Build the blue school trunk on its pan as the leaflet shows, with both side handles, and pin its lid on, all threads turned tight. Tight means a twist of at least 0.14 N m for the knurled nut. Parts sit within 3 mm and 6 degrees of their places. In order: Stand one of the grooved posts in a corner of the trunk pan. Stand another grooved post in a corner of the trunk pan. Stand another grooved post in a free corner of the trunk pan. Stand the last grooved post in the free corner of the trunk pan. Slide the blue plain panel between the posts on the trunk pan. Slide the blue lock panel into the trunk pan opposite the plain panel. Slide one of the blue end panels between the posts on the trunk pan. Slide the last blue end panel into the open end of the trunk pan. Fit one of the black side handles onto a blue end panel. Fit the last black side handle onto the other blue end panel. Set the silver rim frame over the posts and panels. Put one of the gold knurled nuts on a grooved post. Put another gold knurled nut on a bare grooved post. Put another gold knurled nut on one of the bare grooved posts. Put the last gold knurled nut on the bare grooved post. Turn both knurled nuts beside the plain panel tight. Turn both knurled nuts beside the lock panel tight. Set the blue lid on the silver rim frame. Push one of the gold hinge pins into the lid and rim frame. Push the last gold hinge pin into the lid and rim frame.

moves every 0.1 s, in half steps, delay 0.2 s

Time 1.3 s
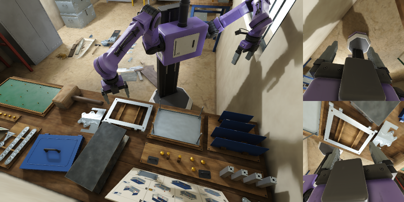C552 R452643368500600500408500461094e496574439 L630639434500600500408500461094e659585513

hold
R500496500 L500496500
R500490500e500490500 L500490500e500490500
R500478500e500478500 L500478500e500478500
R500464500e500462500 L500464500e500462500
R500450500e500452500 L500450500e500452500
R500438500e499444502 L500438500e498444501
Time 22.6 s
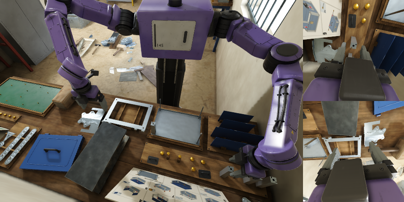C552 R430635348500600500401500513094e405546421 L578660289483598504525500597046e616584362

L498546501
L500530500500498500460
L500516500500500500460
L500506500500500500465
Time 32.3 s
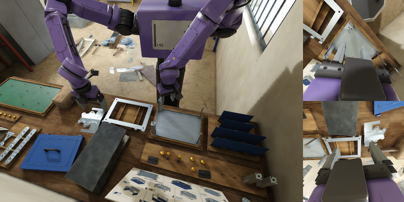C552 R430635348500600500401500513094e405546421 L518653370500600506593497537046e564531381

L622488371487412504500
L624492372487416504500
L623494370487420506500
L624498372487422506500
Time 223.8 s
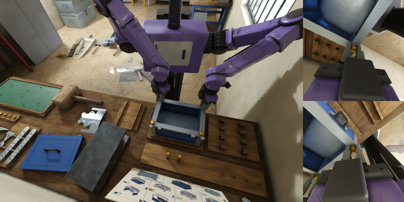C552 R507661381500600500430500571019e459542406 L565661366500600500492500600018e635567392

R500498500500500500500
R500498500500474500510 L500500500500476500510e500500500
R500498500500432500509 L500500500500432500509
R500500500500390500500 L500500500500392500500
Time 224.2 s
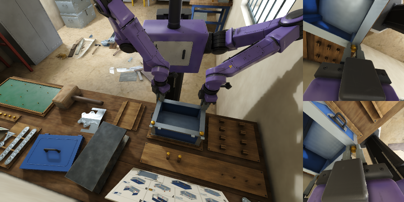C552 R507661381500600500434500575019e459542406 L565661366500600500498500600018e635568392

R498502499500366500500e435542453 L500500500500366500500e466452512
R498502499500356500500 L498500501500356500500
R498500499500352500500e428558451 L500500500500352500500e455444518
R500500500500352500500 L500500500500350500500
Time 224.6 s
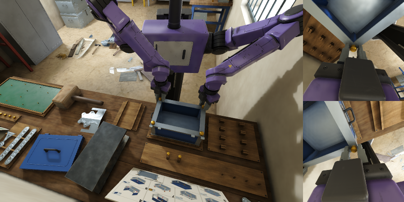C552 R508661381500600500411500546028e453546402 L565661366500600500462500592027e632563393

R500500500500352500500e439564458 L500498500500350500500e442442522
R500500500500376500500 L500498500500376500500
R499500498500420500500 L500498500500420500500
R499500498500486500473 L500500500500486500473
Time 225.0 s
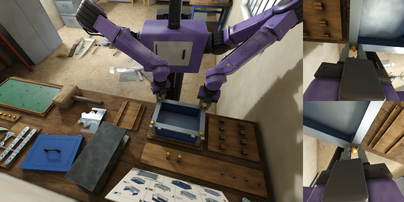C552 R507661381500600500409500458028e442555394 L565661366500600500403500526027e624554396

R502500499500554500500e519478513 L502500499500554500500e529524491
R502500499500606500500 L502500499500606500500
R502500501500634500500e550446535 L502500499500634500500e561558479
R502500499500646500500 L500500500500646500500
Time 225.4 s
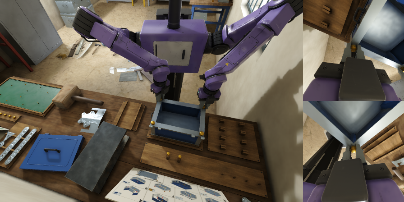C552 R507661381500600500425500434019e439558393 L565661366500600500400500497018e621551397

R502500499500650500500e565444543 L500500500501648502500e557564482
R500500500500650500500 L500500500501648502500
R500500500500648500500e572452549 L500500500501648502500e544562487
R500500500499624502500 L500500500500624500500
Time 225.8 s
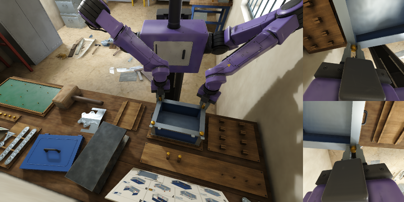C552 R507661381500600501400500508019e448549399 L565661366501600500429500571018e630560394

R500500500499580502500 L500500500500580500500
R500500500499516502510e507498504 L500500500500516500510
R500500500500446500509 L500500500500446500509
R500500500500394500500 L500500500500394500500e478464509
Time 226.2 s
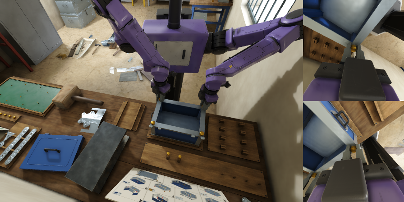C552 R507661381500600500430500571019e458542406 L565661366500600500492500600018e635568392

R498498499500366500500 L498500501500366500500
R498500499500354500500e429550453 L498500501500354500500e460448514
R500500500500352500500 L500498500500352500500
R500500500500352500500e433562453 L500498500500352500500e450442520
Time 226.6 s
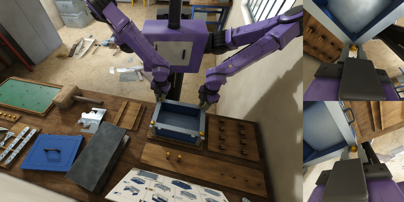C552 R507661381500600500407500537028e452546402 L565661366500600500453500588027e633564393

R499500498500352500500 L502498499500352500500
R499500498500376500500 L500500500500376500500
R499500498500420500500 L500500500500418500500e466468512
R500500500500486500473e493508496 L500500500500484500473
